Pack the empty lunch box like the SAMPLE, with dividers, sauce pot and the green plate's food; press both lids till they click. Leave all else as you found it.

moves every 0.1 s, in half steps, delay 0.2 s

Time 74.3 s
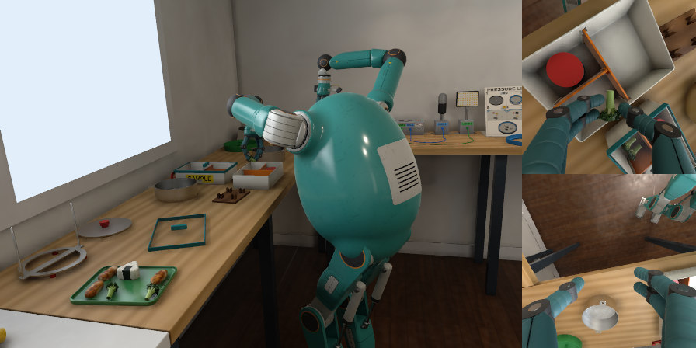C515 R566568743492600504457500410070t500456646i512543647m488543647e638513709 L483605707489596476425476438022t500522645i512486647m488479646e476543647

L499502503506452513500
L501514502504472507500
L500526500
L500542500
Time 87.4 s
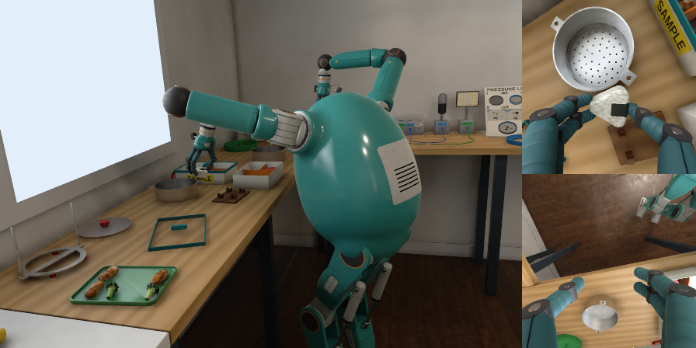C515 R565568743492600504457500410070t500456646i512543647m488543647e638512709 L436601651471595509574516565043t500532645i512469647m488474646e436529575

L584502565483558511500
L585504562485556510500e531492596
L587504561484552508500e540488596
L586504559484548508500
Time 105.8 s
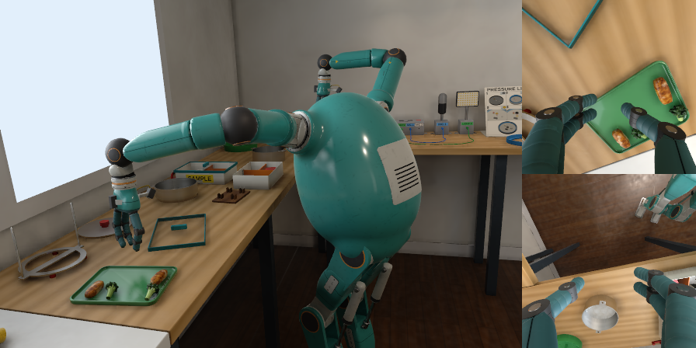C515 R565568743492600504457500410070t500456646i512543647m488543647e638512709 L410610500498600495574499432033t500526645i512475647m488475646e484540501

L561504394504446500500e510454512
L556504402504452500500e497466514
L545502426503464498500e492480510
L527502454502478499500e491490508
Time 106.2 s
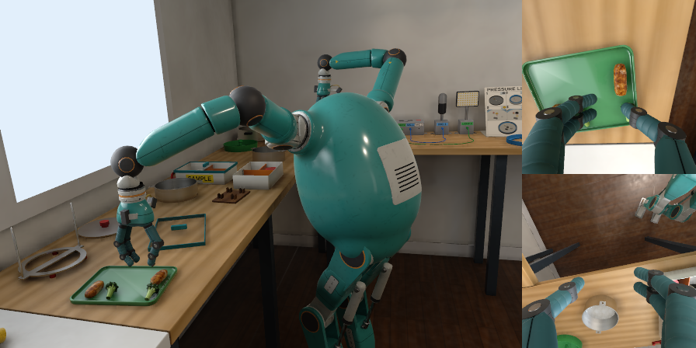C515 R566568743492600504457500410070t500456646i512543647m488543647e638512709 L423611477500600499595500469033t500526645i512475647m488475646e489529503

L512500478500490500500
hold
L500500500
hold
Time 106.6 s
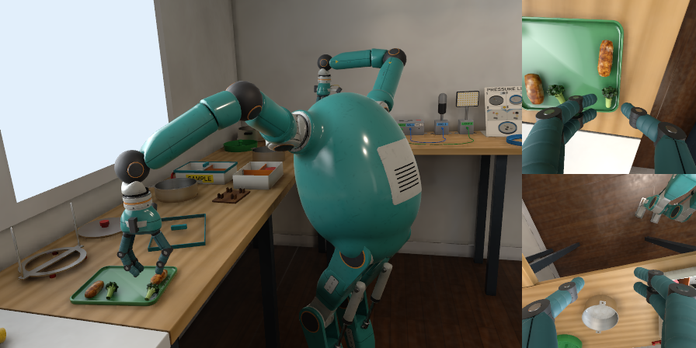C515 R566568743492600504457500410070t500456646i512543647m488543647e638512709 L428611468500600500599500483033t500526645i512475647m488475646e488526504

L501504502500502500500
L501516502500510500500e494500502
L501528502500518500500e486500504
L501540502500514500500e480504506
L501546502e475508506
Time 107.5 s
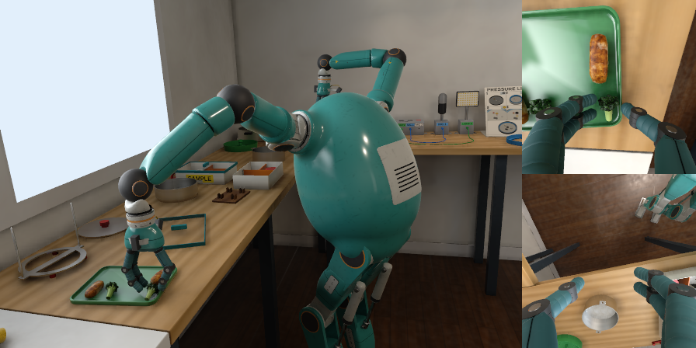C515 R565568743492600504457500410070t500456646i512543647m488543647e638512709 L429622468500600500597500474033t500526645i512475647m488475646e483527506

hold
Lt500497500i500505499m500504500
Lt500496500i500506499
Li500505500m500505500
Lt500496500i500504500m500505500
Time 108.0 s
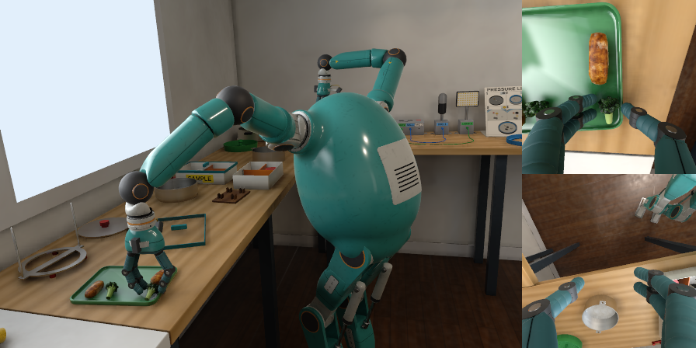C515 R565568743492600504457500410070t500456646i512543647m488543647e638512709 L429623468500600500597500474032t500525645i512476647m488476646e482528505

Lt500501500i500499500m500505500
Lm500505500
Lm500505500
Lm500505500
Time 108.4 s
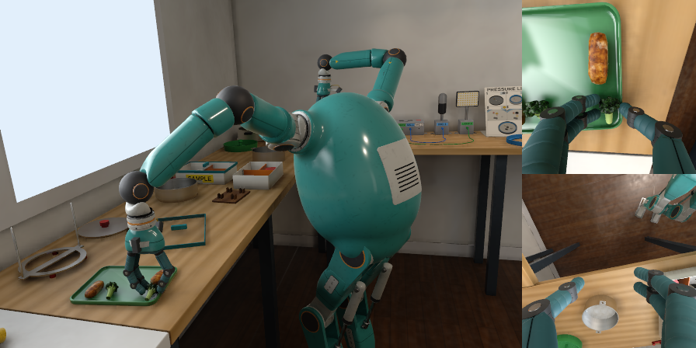C515 R566568743492600504457500410070t500456646i512543647m488543647e638512709 L429623468500600500597500474025t500523645i512479647m488482646e482528505

Lt500499500i500501500m500501500
Lt500496499i500503499m500502499
Lm500501499
Lm500502499
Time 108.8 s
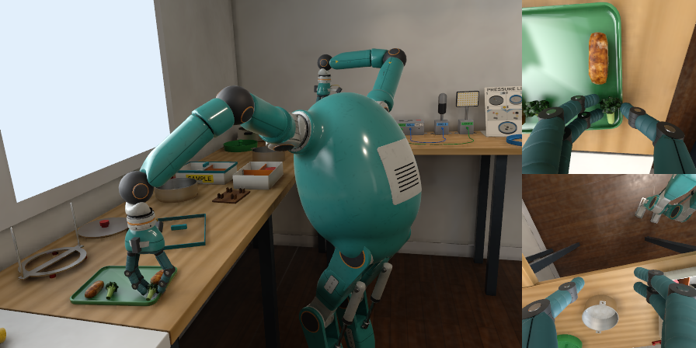C515 R566568743492600504457500410070t500456646i512543647m488543647e638512709 L429623468500600500597500474025t500524645i512478646m488485647e482528505

hold
hold
L500482500i500502500m500503499
L497462507500502500500
L488446534503516501500
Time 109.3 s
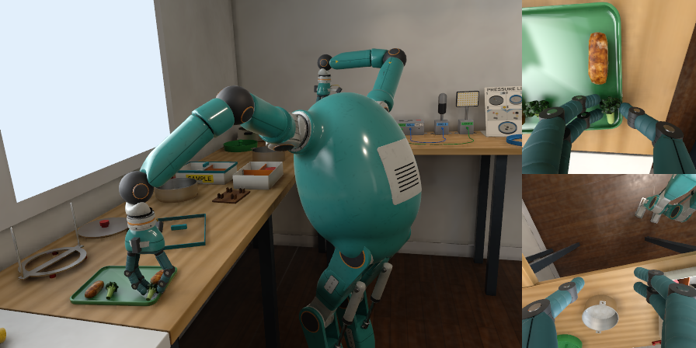C515 R566568743492600504457500410070t500456646i512543647m488543647e638512709 L429623468500600500597500474023t500523645i512480646m488485646e482528505

L476440566504532500500e506456520
L467452593504542500500e502460522
L462472610507546500500t500496499e500474514
L459486617508550502500t500497499e495488508
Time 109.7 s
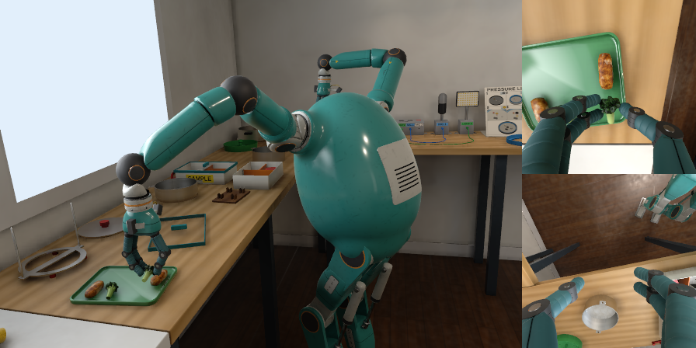C515 R566568743492600504457500410070t500456646i512543647m488543647e638512709 L426612475500600501593501463023t500523645i512480646m488485646e484521508

L463496616508552502500e490496506
L466500621508554502500e483504506
L469500622508556502500e482508505
L473502620509558503500e476512503
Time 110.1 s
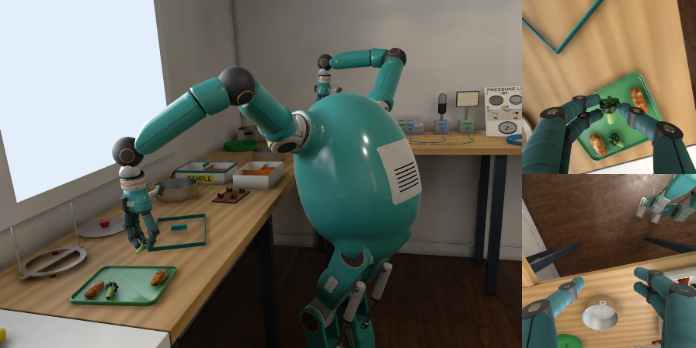C515 R566568743492600504457500410070t500456646i512543647m488543647e637512709 L418608500501600506573504431023t500523645i512480646m488485646e483517511

L475502623510560505500e474514505
L477500624512562507500e470516505
L484500622510562508500e467518507
L488498622510562508500e466520510
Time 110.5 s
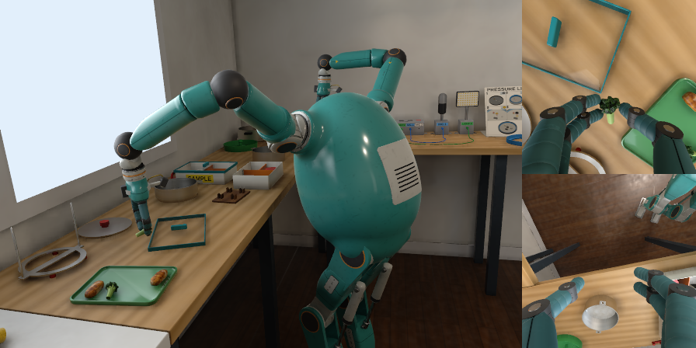C515 R566568743492600504457500410070t500456646i512543647m488543647e638512709 L412608528502599512536510407023t500523645i512480646m488485646e478519512

L491498622510562508500e461522513
L495498622511564510500e458522515
L499496624512566511500e457522518
L505496625513564513500e456524524
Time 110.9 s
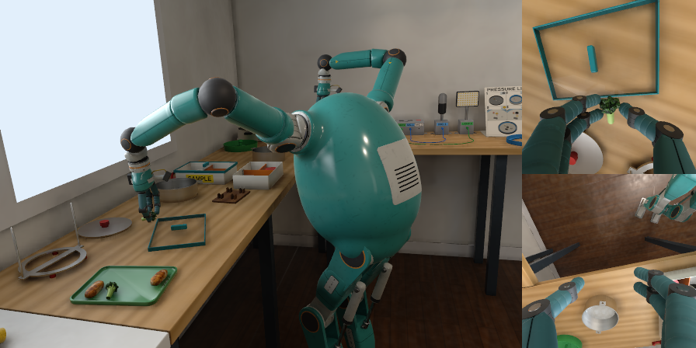C515 R566569743492600504457500410070t500456646i512543647m488543647e638513709 L409608555503598517488518402023t500523645i512480646m488485646e470524514

L509494625511566514500
L514494622513566516500
L520492623513566516500
L523492621512564519500
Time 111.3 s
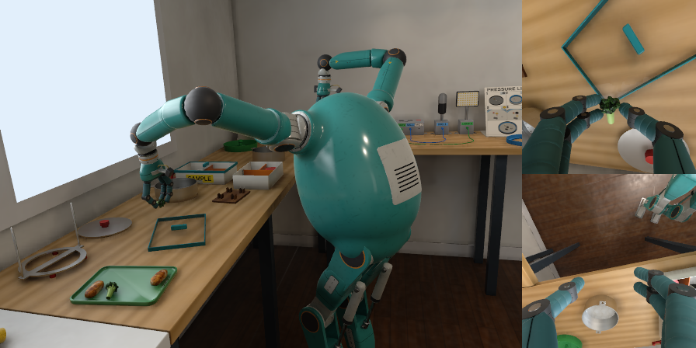C515 R566569743492600504457500410070t500456646i512543647m488543647e638512709 L410607583504597524441521422023t500523645i512480646m488485646e460529519

L529492622512566519500
L534490619513566520500
L537490617513564520500
L541492616513562520500
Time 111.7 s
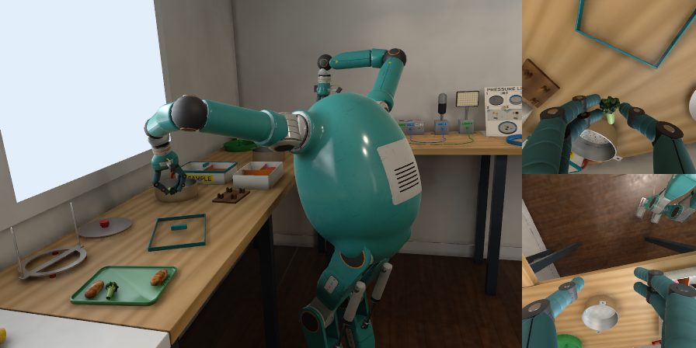C515 R566568743492600504457500410070t500456646i512543647m488543647e638512709 L416605610505595530408516463023t500523645i512480646m488485646e450534529

L547492615514562522500e461518565
L551492612514562522500
L555492612513560525500
L559498610513558525500
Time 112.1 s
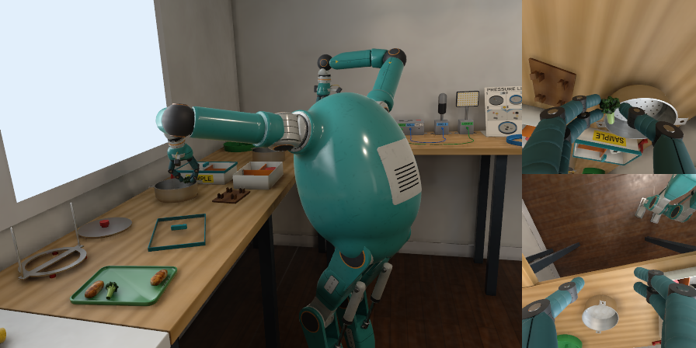C515 R565568743492600504456500410070t500456646i512543647m488543647e638512709 L425603635506593537401502511023t500523645i512480646m488485646e440539542

L563498605513558525500
L566498603512556526500e481516588
L569498603512554526500e486514592
L572500601512552526500t500497500i500503499e492514595
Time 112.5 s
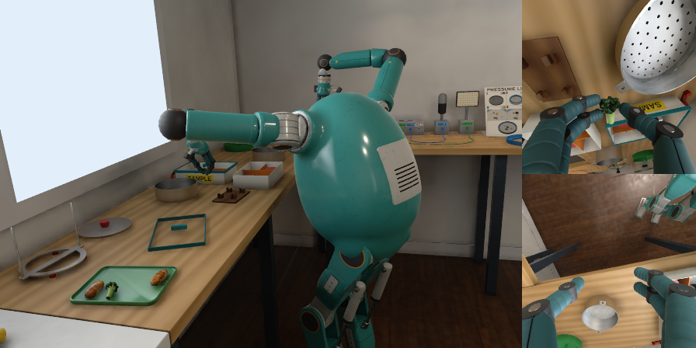C515 R565568743492600504457500410070t500456646i512543647m488543647e638512709 L438602659507590543417481553023t500523645i512480646m488485646e433545560

L576502596512552526500e500516595
L579502594513550527500e506514598
L581504593513546525500e513512598
L583504592511544524500e522510600
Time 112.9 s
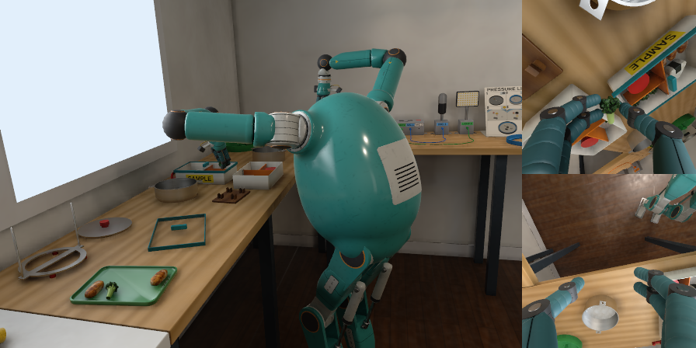C515 R566568743492600504456500410070t500456646i512543647m488543647e638512709 L454602682508588547451462578023t500523645i512481646m488485646e432548581

L584500591512544526500e531506599
L583506585511540524500e536506596
L579504578510534520500t500496499i500503499m500504499
L559502559507524515500m500503499
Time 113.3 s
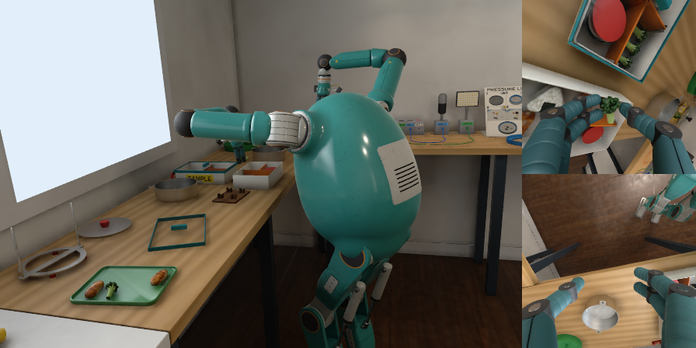C515 R566568743492600504456500410070t500456646i512543647m488543647e638512709 L473602702508585552489449585023t500523646i512481646m488485646e437550604

L537498538505516511500
L515500516
L505500504
L500500500502500499500
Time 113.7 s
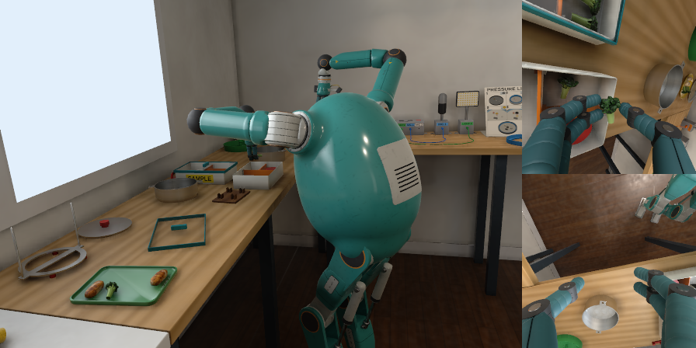C515 R566568743492600504457500410070t500456646i512543647m488543647e638513709 L486603716509583555512445582022t500523646i512481646m488485646e444551619

hold
hold
L489500502500512500500
L481502503500522500500
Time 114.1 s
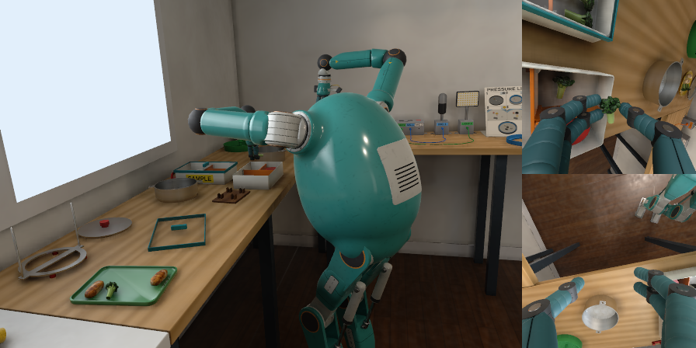C515 R565568743492600504457500410070t500456646i512543647m488543647e638513709 L487603716509583555513444582022t500523646i512481646m488485646e444551619

L481506503499518498500
L485512503499512498500
L492524503
L498534501
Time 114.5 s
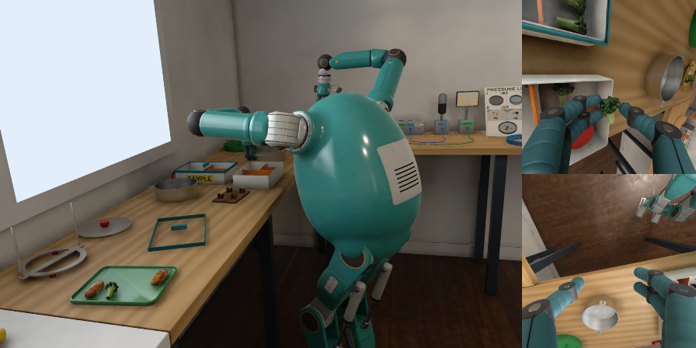C515 R565568743492600504457500410070t500456646i512543647m488543647e638513709 L484603717515583554522444580022t500523646i512481646m488485646e443552618

L500542500
L502544499
L502538499
L500524500t500497499i500502500m500502500
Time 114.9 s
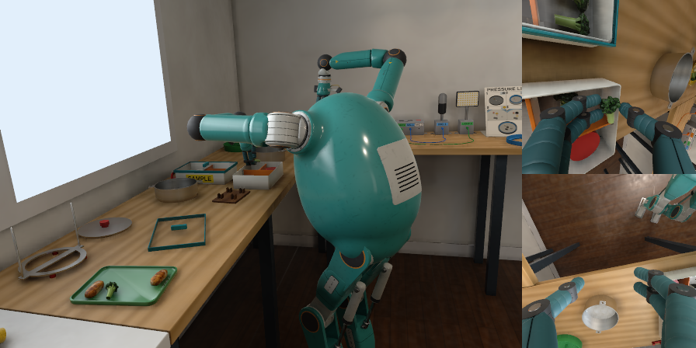C515 R566568743492600504457500410070t500456646i512543647m488543647e638513709 L483610717517583553524444580022t500523646i512481646m488485646e443557618

L499512498t500499500i500501500m500501500
L500504500t500501500i500499500m500499500
Lt500502500i500498500m500498500
Lt500502500
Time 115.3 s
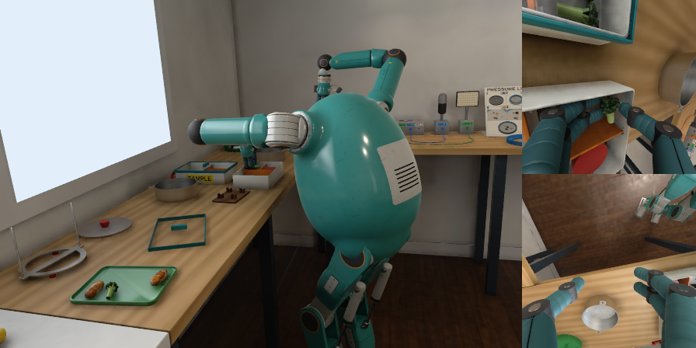C515 R566568743492600504457500410070t500456646i512543647m488543647e638513709 L483616717517583553524444580023t500523646i512480646m488485647e443560618

hold
Lt500499500m500495500
hold
hold
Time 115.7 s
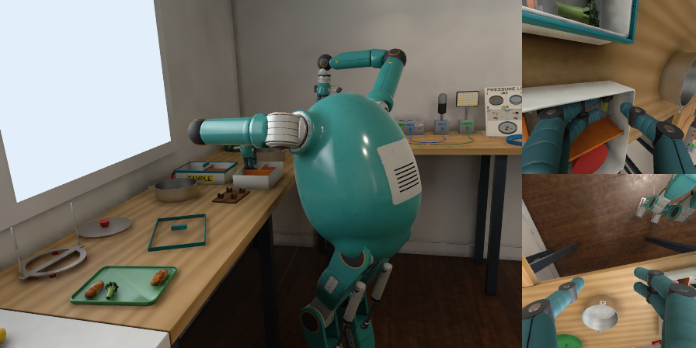C515 R566568743492600504457500410070t500456646i512543647m488543647e638513709 L483616717517583553524444580027t500525646i512479646m488483647e443560618

L500480500
L499460498i500499500
L493444493499498498500e495462492
L485440481497492495500t500503500i500496500m500497500
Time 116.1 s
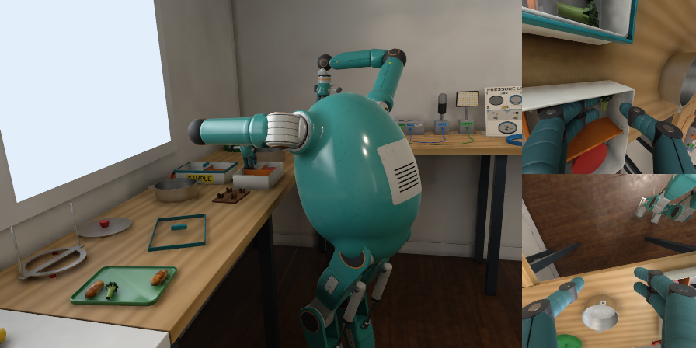C515 R565569743492600504457500410070t500456646i512543647m488543647e638513709 L483615717517583553524444580028t500523646i512479646m488479647e443559618

L464454454492478488500i500497500
L442478425490466480500m500497500
L429494408487458475500
L426498403485454474500
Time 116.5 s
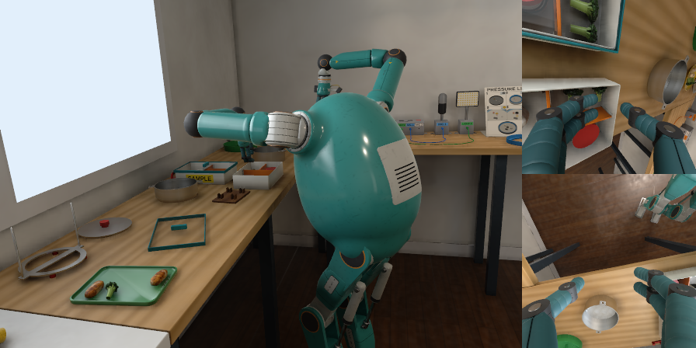C515 R566568743492600504457500410070t500456646i512543647m488543647e638513709 L479603712516584552515446583032t500525646i512476646m488477647e440552612

L429500401485452474500
L432500398483450473500e483480397
L434500397483446473500
L434500397483444473500
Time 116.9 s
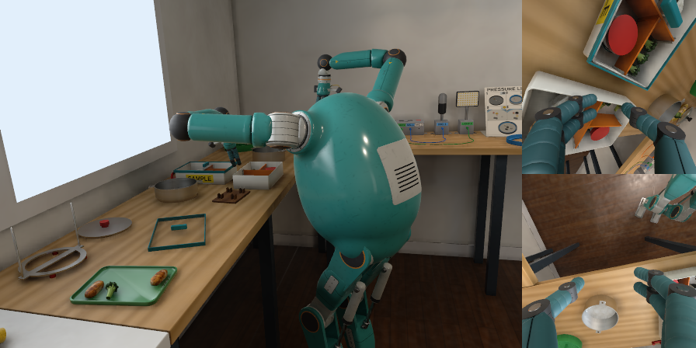C515 R565568743492600504457500410070t500456646i512543647m488543647e638513709 L463602691515586549476455586034t500526646i512475646m488475647e433550590

L435500395483442473500
L436500394483440473500
L442502395483438473500
L442502392483436473500
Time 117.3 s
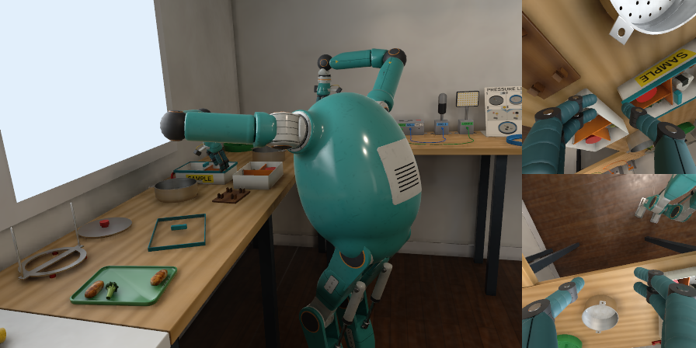C515 R565569743492600504457500410070t500456646i512543647m488543647e638512709 L448602668513589544434475571034t500526646i512475646m488475647e432546568

L444504391483436473500
L446506390481434474500
L449506388482430476500
L452506388483430478500
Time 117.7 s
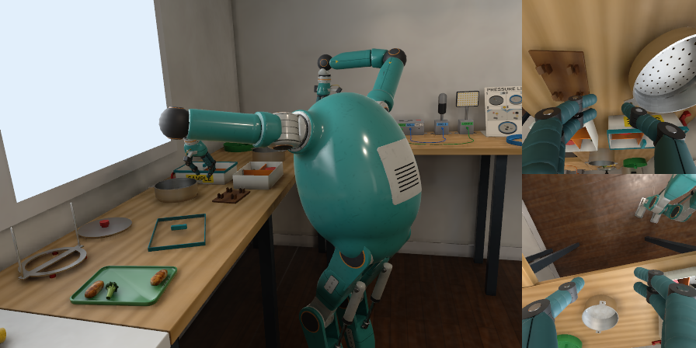C515 R566568743492600504457500410070t500456646i512543647m488543647e638512709 L435603644512591539405499533034t500526646i512475646m488475647e437541547

L455508386483430478500
L458510387481430479500
L460510386483428480500
L461510385484428482500
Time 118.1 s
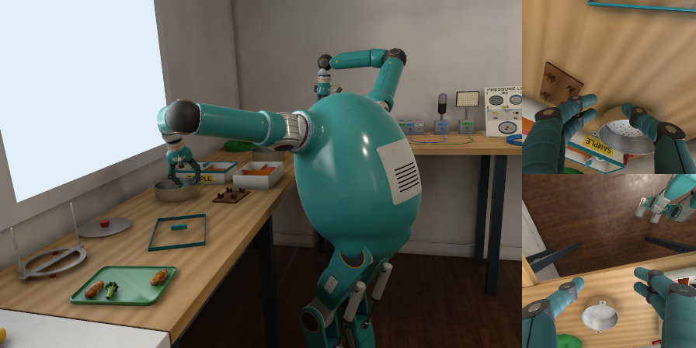C515 R566568743492600504457500410070t500456646i512543647m488543647e638512709 L424605619510594533404517479034t500526646i512475646m488475647e447536532

L465510382485428484500e543482460
L468508383485426484500
L470506384486426485500
L471508381486426485500
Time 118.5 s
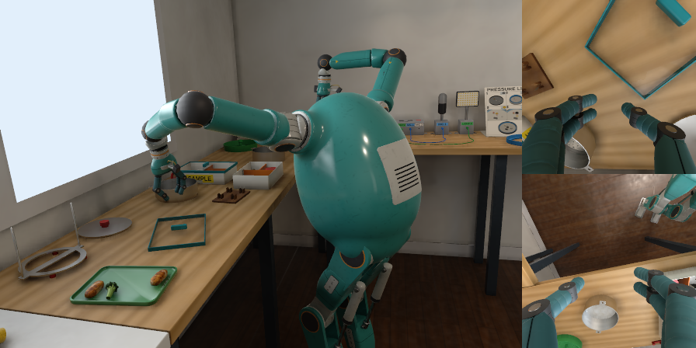C515 R566568743492600504457500410070t500456646i512543647m488543647e638512709 L416607593508596526434524429034t500526646i512475646m488475647e457530522

L474506381487428487500
L477504379485428488500e530486483
L480504377486430490500e528488484
L483502378487430491500e524488489
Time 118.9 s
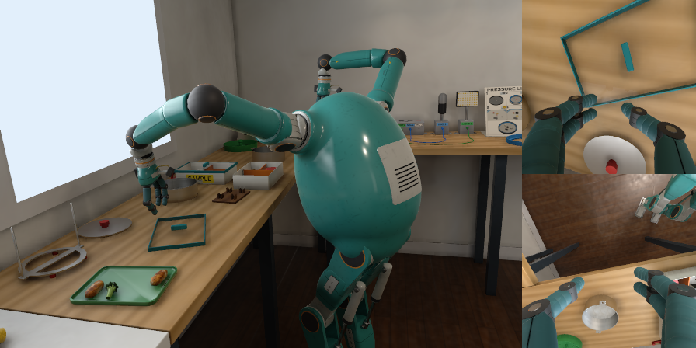C515 R566568743492600504457500410070t500456646i512543647m488543647e638512709 L409608567506598520485521403034t500526646i512475646m488475647e465526517

L486502378487430494500
L489502379488432496500
L489500379490434495500
L492500377490434495500
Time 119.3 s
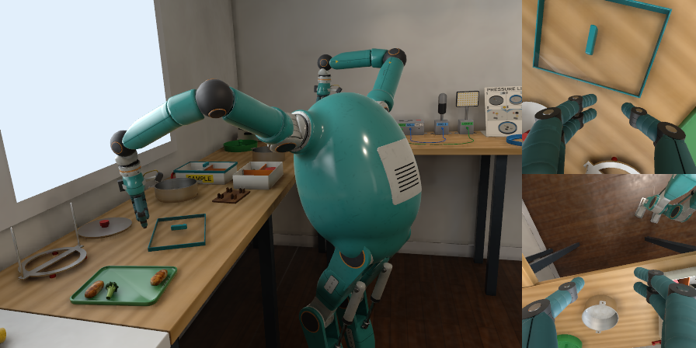C515 R565569743492600504457500410070t500456646i512543647m488543647e638512709 L405609540504599513539511408034t500526646i512475646m488475647e470524514

L496502379491438497500e501504497
L499502377490438499500e495510496
L499504377490440499500e488514500
L502504377491444501500
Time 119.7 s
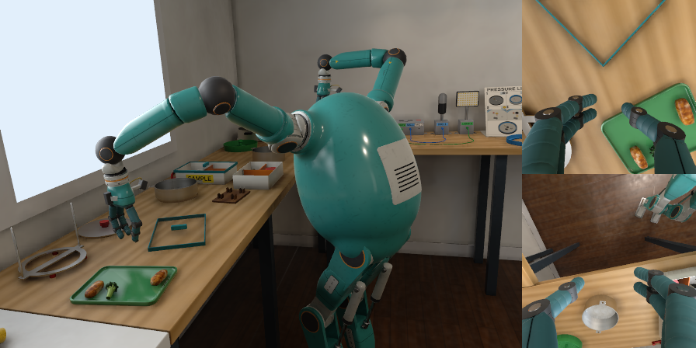C515 R565568743492600504457500410070t500456646i512543647m488543647e638512709 L403609513502600508578503438034t500526646i512475646m488475647e471523514

L502504382493450500500
L504504388493454500500
L501504416494466502500
L500502445497478502500
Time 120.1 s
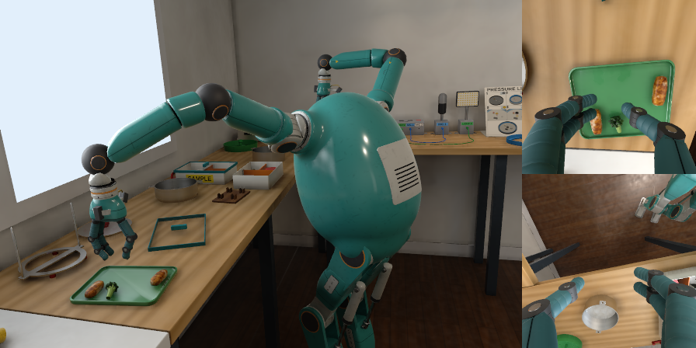C515 R566568743492600504457500410070t500456646i512543647m488543647e638512709 L404610486501600503597500476034t500526646i512475646m488475647e467527515

L500500474498490501500
hold
hold
L503516498497490499500
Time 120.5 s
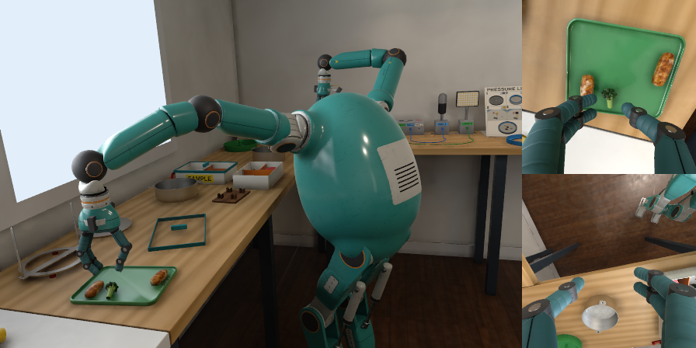C515 R565568743492600504457500410070t500456646i512543647m488543647e638512709 L404611473500600501600500495034t500526646i512475646m488475647e461533517

L505532497497482499500
L503544498e479512516
L501548497500496500500
L501540497
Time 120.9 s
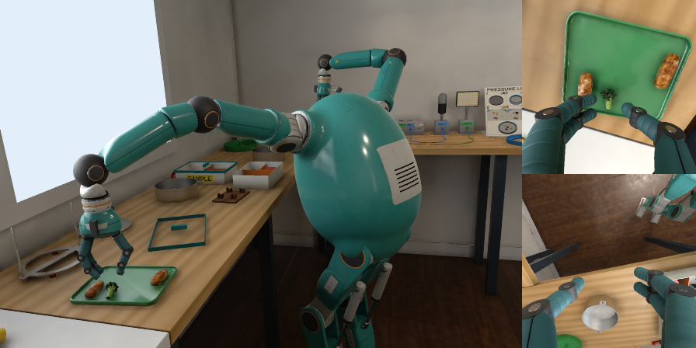C515 R566568743492600504457500410070t500456646i512543647m488543647e638512709 L404614472500600500600500502034t500526646i512475646m488475647e460534517

L498526501
L500512500
hold
hold
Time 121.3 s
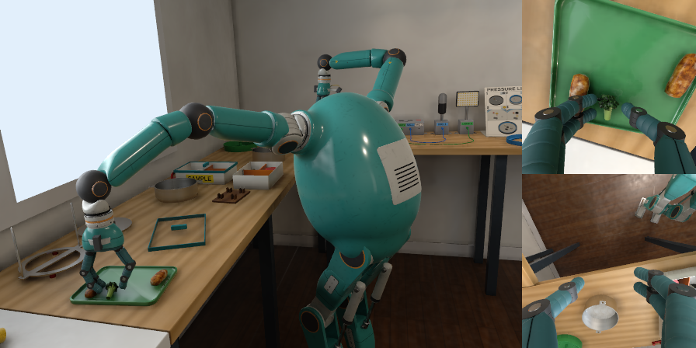C515 R565568743492600504457500410070t500456646i512543647m488543647e638512709 L404623472500600500600500503034t500526646i512475646m488475647e455538520

L500500500t500495500i500504500m500505500
Lm500506500
Lt500494500i500504500
Lt500499500i500499500m500506500
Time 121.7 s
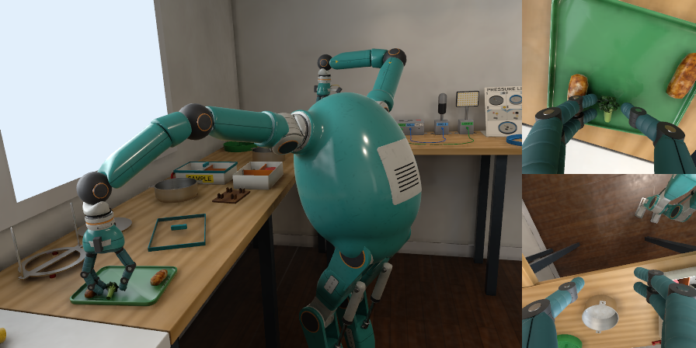C515 R565568743492600504457500410070t500456646i512543647m488543647e638512709 L404623472500600500600500503030t500524646i512476646m488477647e455538520

Lm500506500
Lm500506500
Lt500496499i500502500m500501499
Lt500492498i500504499m500503498
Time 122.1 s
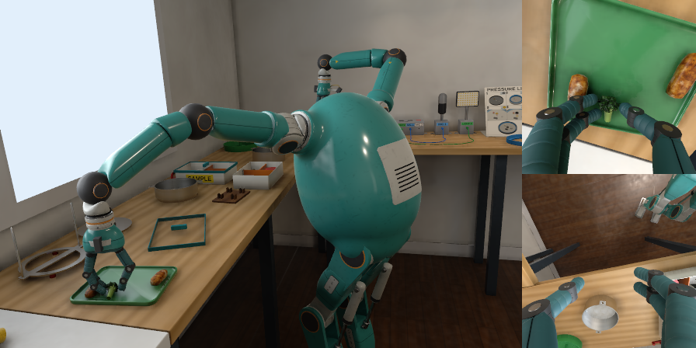C515 R566568743492600504457500410070t500456646i512543647m488543647e638512709 L404623472500600500600500503027t500523646i512476647m488483647e455538520

hold
Li500504499m500504499
Lt500496499
hold
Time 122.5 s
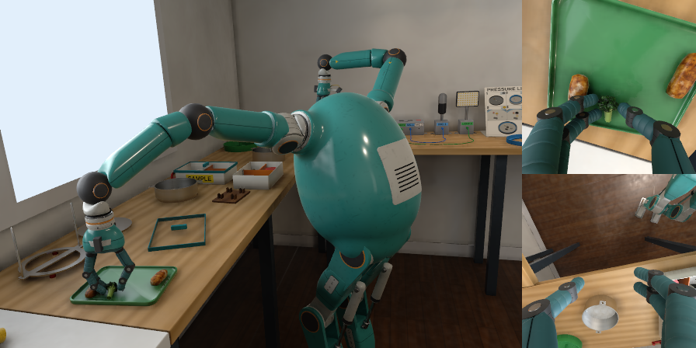C515 R566568743492600504457500410070t500456646i512543647m488543647e638512709 L404623472500600500600500503024t500521646i512477647m488483647e455538520

hold
L500482500m500503499
L500462507500502500500
L500448533500516500500e537446488
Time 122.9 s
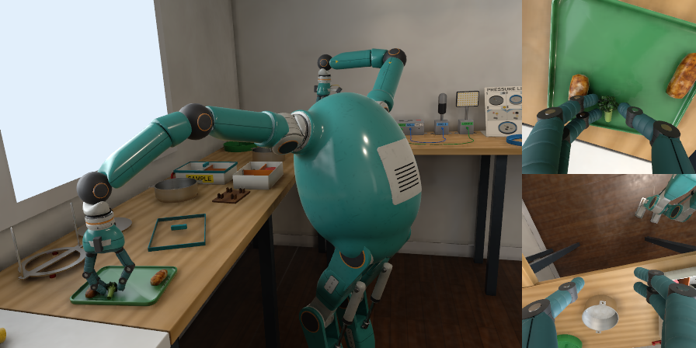C515 R565568743492600504457500410070t500456646i512543647m488543647e638512709 L404623472500600500600500503024t500521646i512477647m488483647e455538520

L498444560500532500500e546434490
L494450587500546500500e548436493
L491466608502552499500e541448497
L493484619501556497500
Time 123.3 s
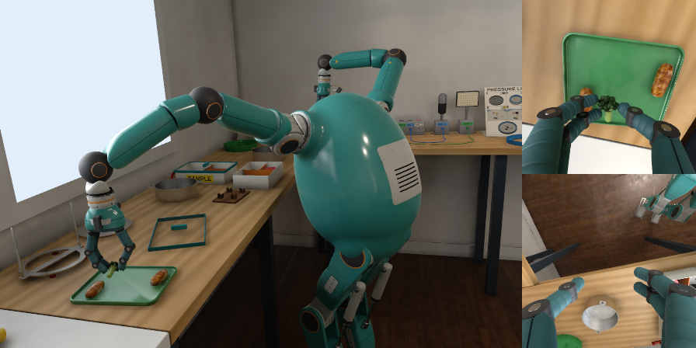C515 R566568743492600504457500410070t500456646i512543647m488543647e638512709 L404612481500600499599500487024t500521646i512477647m488483647e463528518

L494496620502558499500
L499502620502562499500
L502502618502562499500
L504502621502564499500e504496500
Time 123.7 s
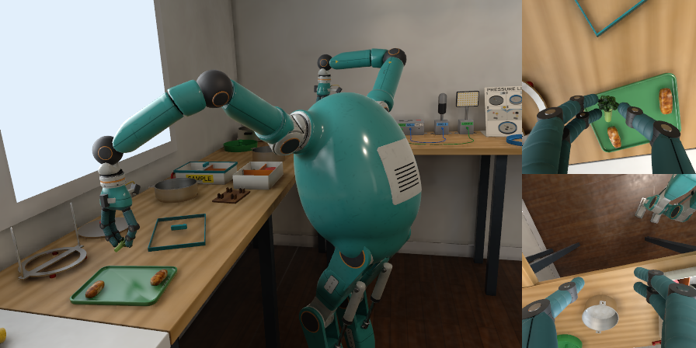C515 R565569743492600504457500410070t500456646i512543647m488543647e638512709 L403608507500600499585499447024t500521646i512477647m488483647e469518518

L507500619502566499500
L507500619502568499500
L509502618502570499500
L513500620502572499500
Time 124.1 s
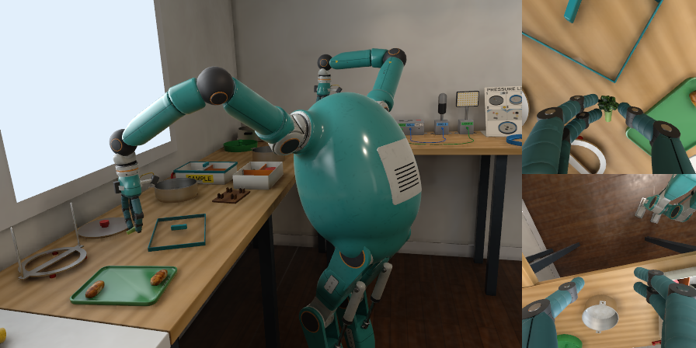C515 R566568743492600504457500410070t500456646i512543647m488543647e638512709 L404608533500600499548499412024t500521646i512477647m488483647e470517519

L516498618502572499500
L518498617502572499500
L520498616502574499500
L522496616501574497500
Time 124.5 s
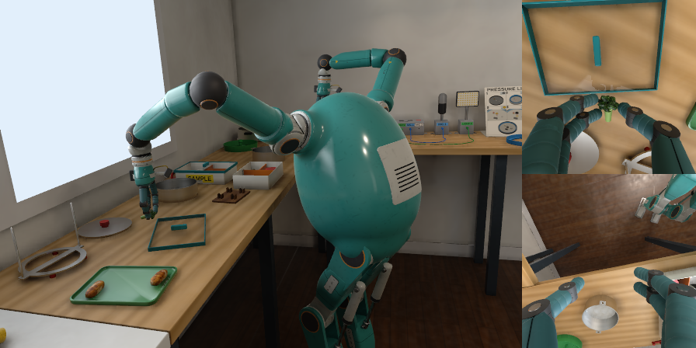C515 R566568743492600504457500410070t500456646i512543647m488543647e638512709 L408608559500600499495499400024t500521646i512477647m488483647e466519521

L524494615501574497500
L527494616502576499500
L530494614502576499500
L533492614502576499500
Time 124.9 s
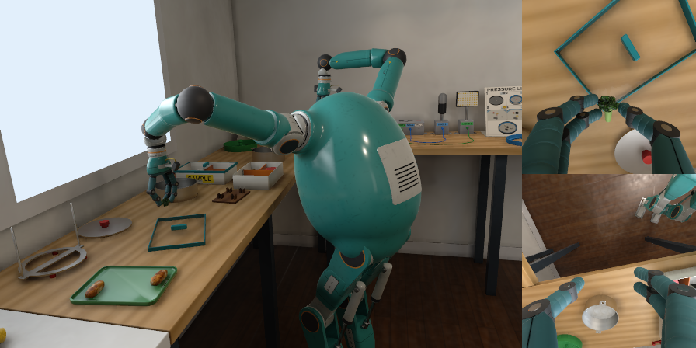C515 R565568743492600504457500410070t500456646i512543647m488543647e638512709 L413607585500600499441500419024t500521646i512477647m488483647e456528525

L535492613500576500500e443556563
L536492612500576500500e446550575
L539490613502576499500
L541492609502574499500
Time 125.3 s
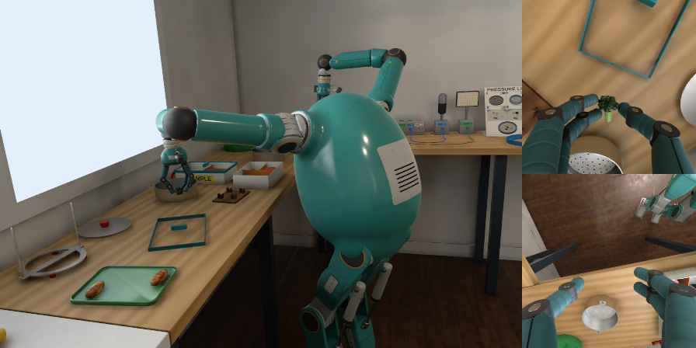C515 R565568743492600504457500410070t500456646i512543647m488543647e638512709 L421605610500600499406500465024t500521646i512477647m488483647e443541536

L546494608500574500500e465536601
L548494607500574500500e474528607
L550494608502574499500
L552496607502572499500
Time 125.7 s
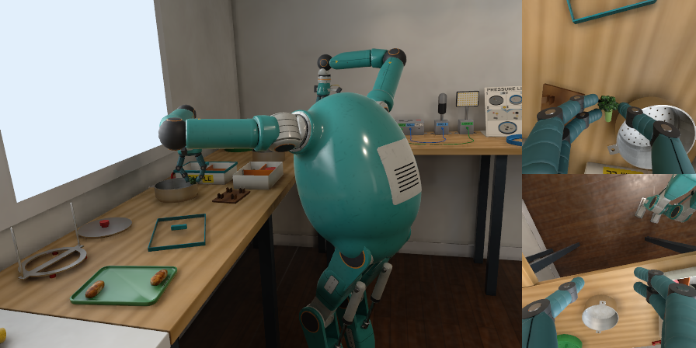C515 R565568743492600504457500410070t500456646i512543647m488543647e638512709 L430603634500600499402500522024t500521646i512477647m488483647e433551557

L553498604500572500500
L557498604500570500500
L559498602502570499500
L562500603502568499500
